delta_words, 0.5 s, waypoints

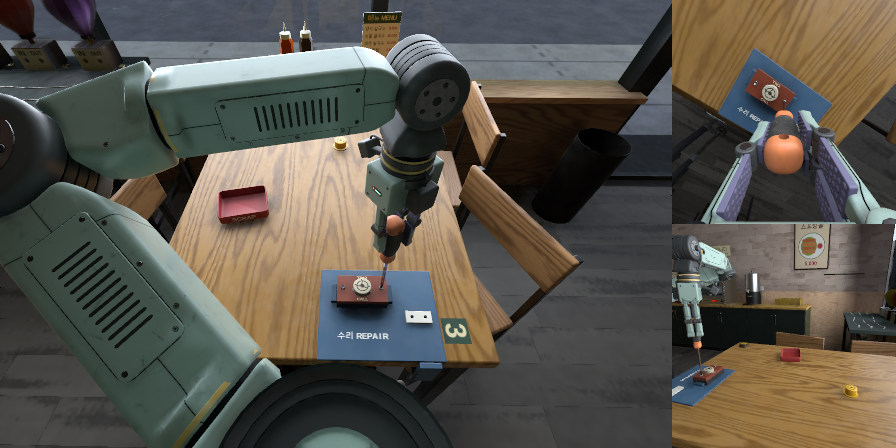R 87 393 307, 1 100 1, 84 -1 55, 31. Base. Head 0 50. Camera 597, 0 77 64, 100 0 0

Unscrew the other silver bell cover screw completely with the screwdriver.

R left 1 near 2 ccw 36 close 9 B500500500
